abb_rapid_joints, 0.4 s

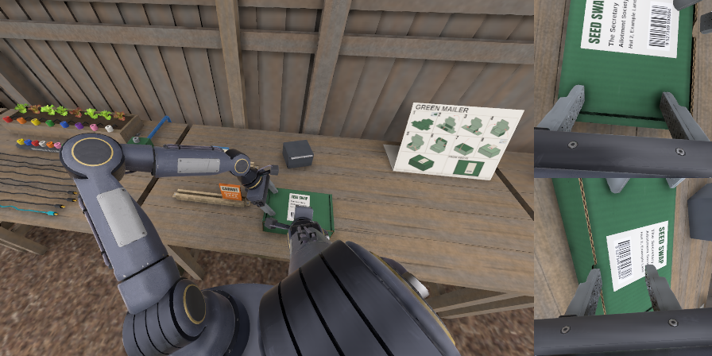R joints -90 49 -57 138 28 -7 -74, 377 -51 110, 65 -1 -76, 76 -1 65, 48. L joints 29 48 51 107 -41 41 -49, 447 45 91, 3 -51 -86, -100 0 -3, 84. Torso joints 492. Base. Head 8 50. Camera 47 12 702, 64 9 -77, 14 -99 0
T_ROB_R: MoveAbsJ [-90.3,48.8,-56.7,138.4,28.2,-6.6,-74.3], vmax, fine, tool0;
T_ROB_R: g_MoveTo 47.8;
T_ROB_L: MoveAbsJ [28.9,48.4,51.1,107.5,-40.9,41.1,-49.0], vmax, fine, tool0;
T_ROB_L: g_MoveTo 84.2;
Set_torso [492.2];
Set_base [0.0,0.0,0.0];
Set_head [7.9,50.0];

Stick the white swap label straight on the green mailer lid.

T_ROB_R: MoveAbsJ [-91.2,46.9,-59.8,136.4,26.8,0.3,-75.8], vmax, fine, tool0;
T_ROB_L: MoveAbsJ [28.5,48.4,50.6,107.5,-41.3,41.2,-48.6], vmax, fine, tool0;
T_ROB_L: g_MoveTo 84.3;
Set_base [-0.2,-0.2,0.0];
Set_head [7.8,50.0];
